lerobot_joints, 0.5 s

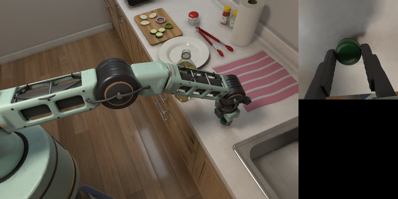R joints 48 85 -14 35 19 53 -17, 517 -615 26, 10 -9 -99, -66 -75 0, 35. Torso joints 353. Camera 18 -566 821, 50 30 -81, 39 -92 -9
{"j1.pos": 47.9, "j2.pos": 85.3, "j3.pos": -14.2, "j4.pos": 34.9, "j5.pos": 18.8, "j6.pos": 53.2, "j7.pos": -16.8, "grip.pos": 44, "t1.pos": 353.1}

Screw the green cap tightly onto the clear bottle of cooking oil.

{"j1.pos": 48.3, "j2.pos": 72.5, "j3.pos": -8.1, "j4.pos": 45.9, "j5.pos": 15.7, "j6.pos": 56.5, "j7.pos": -49.9, "grip.pos": 32, "t1.pos": 353.0}
